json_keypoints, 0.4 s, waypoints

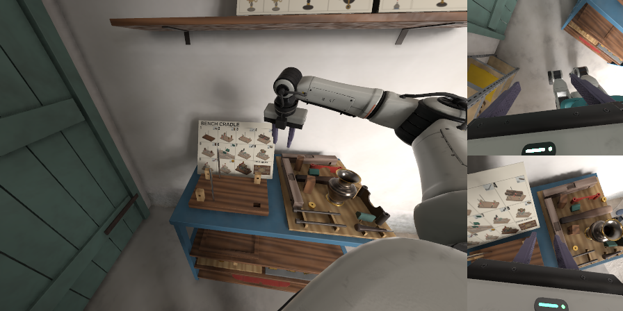R 496 -512 282, 19 -36 -92, -89 -45 -1, 44. L 299 229 348, 0 0 -100, 0 -100 0, 128. Base. Head -33 35. Camera 144 -48 601, 69 -45 -58, -54 -84 0
{"right": {"points": [473.6, -469.3, 391.8, 524.9, -497.7, 282.3, 467.3, -526.5, 281.6]}, "left": {"points": [299.5, 229.7, 467.8, 299.6, 155.5, 347.9, 299.4, 303.5, 347.7]}, "base": [0.0, 0.0, 0.000], "head": [-0.576, 0.615]}

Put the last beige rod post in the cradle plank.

{"right": {"points": [385.8, -584.7, 382.8, 428.3, -613.1, 269.6, 366.4, -630.8, 269.1]}, "left": {"points": [299.5, 229.6, 467.8, 299.6, 155.5, 347.8, 299.4, 303.5, 347.8]}}
